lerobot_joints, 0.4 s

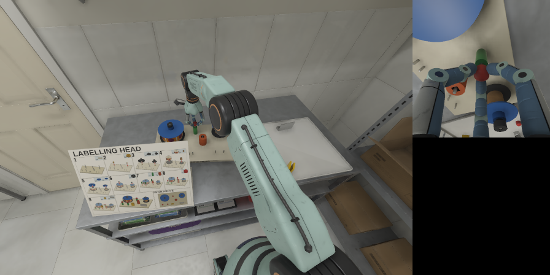R joints -10 60 46 -1 69 69, 672 124 953, 0 0 -100, 52 -85 0, 19, tips 0 -16 146, 14 9 146, -16 9 147. Torso joints 316. Base. Head -12 50. Camera 44 194 1564, 63 -14 -76, -21 -98 0
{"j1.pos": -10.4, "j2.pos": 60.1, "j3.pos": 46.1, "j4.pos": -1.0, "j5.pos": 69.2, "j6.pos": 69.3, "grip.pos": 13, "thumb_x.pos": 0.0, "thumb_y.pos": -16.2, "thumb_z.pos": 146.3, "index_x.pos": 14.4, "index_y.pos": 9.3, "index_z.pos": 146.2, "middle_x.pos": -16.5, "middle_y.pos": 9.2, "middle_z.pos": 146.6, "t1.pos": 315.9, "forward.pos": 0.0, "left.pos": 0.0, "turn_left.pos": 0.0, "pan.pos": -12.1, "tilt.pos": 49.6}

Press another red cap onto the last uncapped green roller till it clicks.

{"j1.pos": -10.5, "j2.pos": 60.9, "j3.pos": 46.0, "j4.pos": -1.0, "j5.pos": 68.5, "j6.pos": 69.4, "grip.pos": 3, "thumb_x.pos": 0.0, "thumb_y.pos": -8.2, "thumb_z.pos": 142.7, "index_x.pos": 3.9, "index_y.pos": 4.5, "index_z.pos": 141.2, "middle_x.pos": -4.7, "middle_y.pos": 2.7, "middle_z.pos": 140.9, "t1.pos": 315.9, "forward.pos": 0.1, "left.pos": -0.2, "turn_left.pos": 0.0, "pan.pos": -12.1, "tilt.pos": 49.6}
